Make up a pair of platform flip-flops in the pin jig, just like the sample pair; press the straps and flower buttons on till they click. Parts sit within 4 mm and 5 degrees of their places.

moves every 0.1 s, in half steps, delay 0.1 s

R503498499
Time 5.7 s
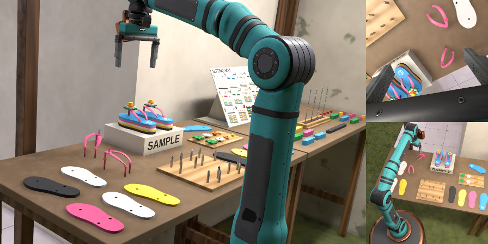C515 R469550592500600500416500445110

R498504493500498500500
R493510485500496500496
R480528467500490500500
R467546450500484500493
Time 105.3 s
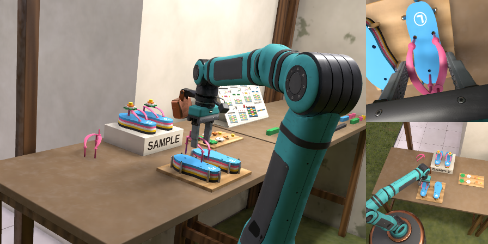C515 R526606587500600500439500421057

R501522498
R501526498
R501532498502500501500
R501534498
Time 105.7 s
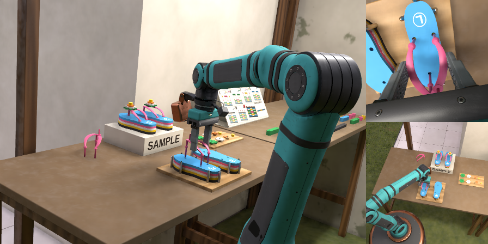C515 R526610587500600499438499421057

R501534498
R501532498
R501528498
R501524498
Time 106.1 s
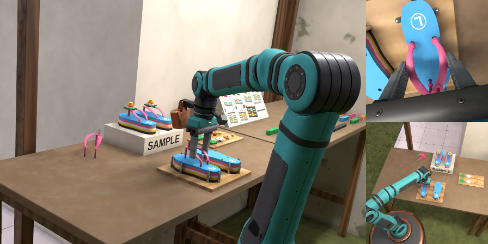C515 R526617587500600500438500421057

R502518501
R502518501
R500520500
R500520500
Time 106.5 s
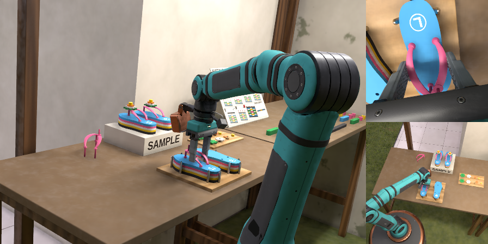C515 R526618587499600500438500421057

hold
R503520499500500500500
R503510499
R503500499
R503494499
R503490499
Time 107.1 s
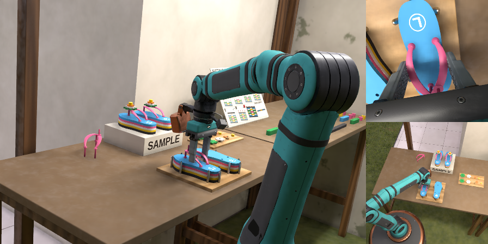C515 R526619587500600500438500422057

R501488498
hold
hold
hold
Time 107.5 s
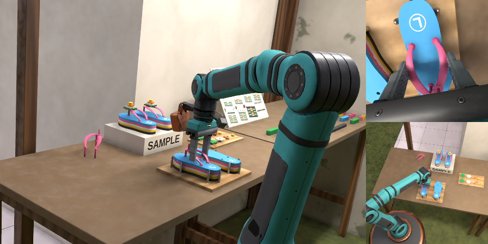C515 R526617587500600500438500421057

R501500498
R501504498
hold
R500504500
hold
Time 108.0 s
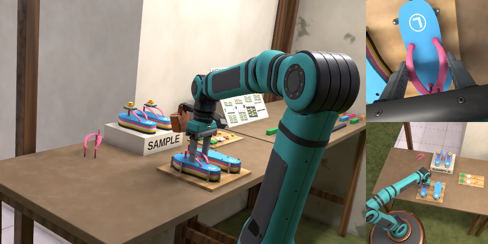C515 R526618587500600500438500421057

R501500498500500500514
hold
hold
hold
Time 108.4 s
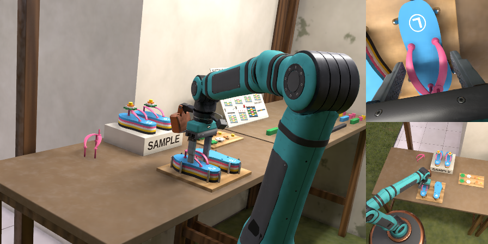C515 R526619587500600500438500421071

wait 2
R501484498
R498466499
R486438503500504500500
R467422509500512500500
R433426520500524500500
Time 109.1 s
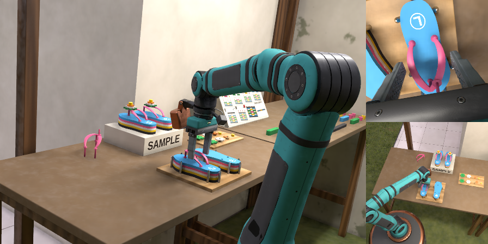C515 R525614587500600500438500422071

R402442529500532500503
R379464535500538500500
R369478538500542500500
R367488537499544502500
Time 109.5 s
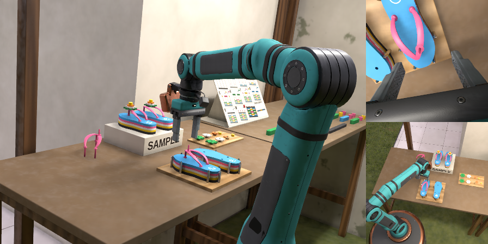C515 R511603592500600500425500433074

R369496538499544502500
R369502538499542502500
R369506538499542502503
R367508539501544503500
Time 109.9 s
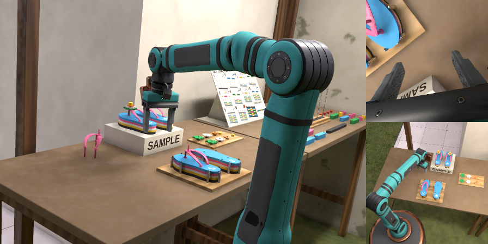C515 R488602599501600500411500455074

R369510538501544503500
R369514538502544501500
R371516538500542500500
R371520538499542502500
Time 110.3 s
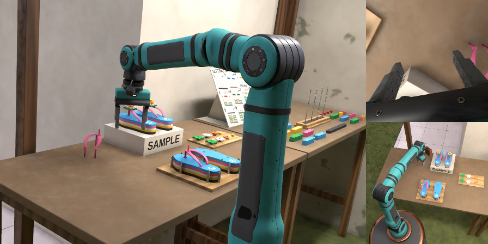C515 R464604606500600500402500480077

R378524537499540502500
R398524529499534502500
R422522523499526502500
R450516514501516503500
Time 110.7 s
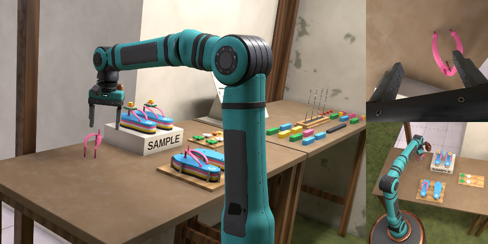C515 R443608612501600500400501505077

R472510507501510503500
R489504502
R496498501
R500498500500500500500
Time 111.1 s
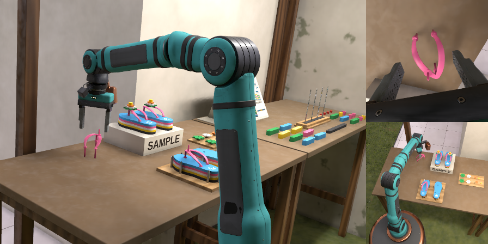C515 R435611614500600500401500513077

hold
hold
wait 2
R504498499
hold
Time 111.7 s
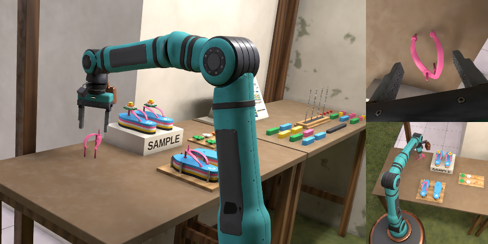C515 R435611614500600500401500513077

hold
hold
R502508501
R502520501
R500538500500502500500
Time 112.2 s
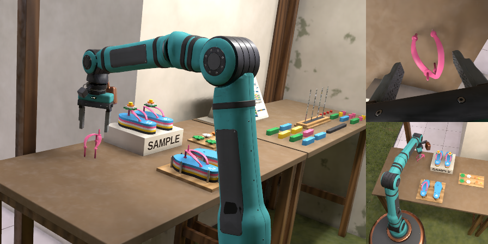C515 R436611614500600500401500513077

R500548500
R500546500
R502538501
R502522501
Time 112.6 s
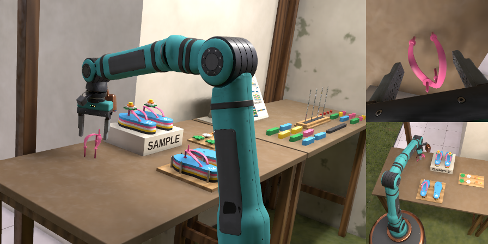C515 R435619615500600500401500514077

R503512499
hold
hold
hold
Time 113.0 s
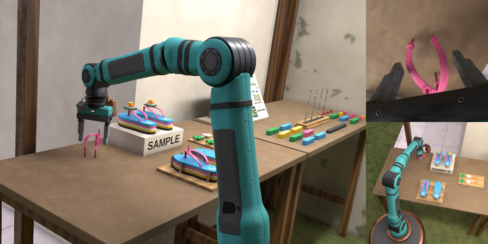C515 R435622615500600500401500514077

R503498499500500500460
R503498499500500500460
R503498499500500500460
R500498500500500500460
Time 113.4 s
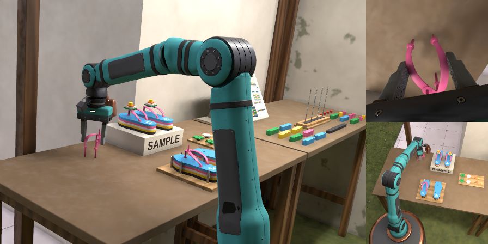C515 R436622615500600500401500514058

R500498500500500500490
R501498498500500500490
R503498499500500500490
hold
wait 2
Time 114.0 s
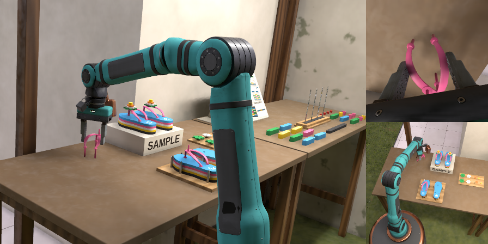C515 R435622615500600500401500514057

hold
R503484499
R507470498500498500500
R524444498500494500500
R544426497500488500500
R571416498500482500500
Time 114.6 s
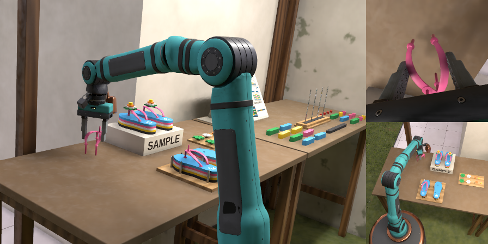C515 R436618614500600500401500513057

R592418497500476500500
R611430498500470500500
R618440496500468500500
R624452494500466500500
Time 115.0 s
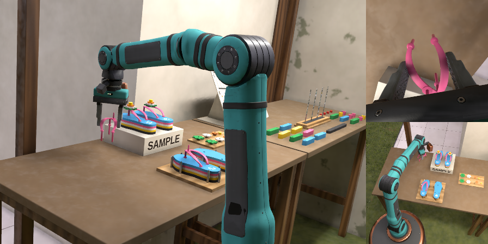C515 R453603614500600500400500497057

R625458494501466498500
R627464495501466498500
R629470496501466498500
R629476496500466500500
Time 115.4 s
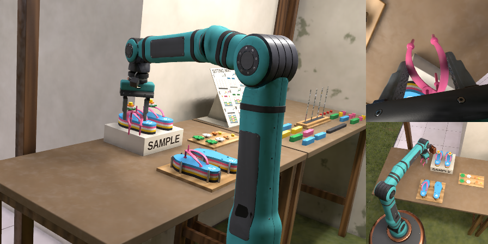C515 R472597613500600500402500478057

R630482494500464500500
R630488494501464498500
R632494494501464498500
R632500494501466498500
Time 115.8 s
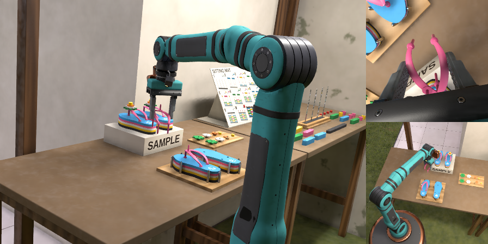C515 R495594613499600500409499458057

R632506494501466498500
R630514494501466498500
R627522495501464498500
R625534496501466498500
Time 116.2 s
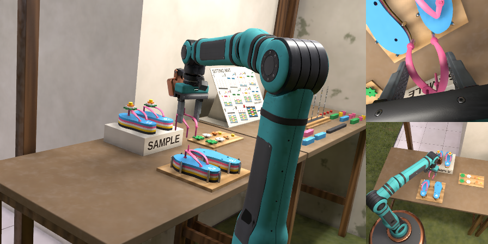C515 R518595612499600500420499440057

R617542495501468498500
R597546497501474498500
R575540497501480498500
R547530498501488498500
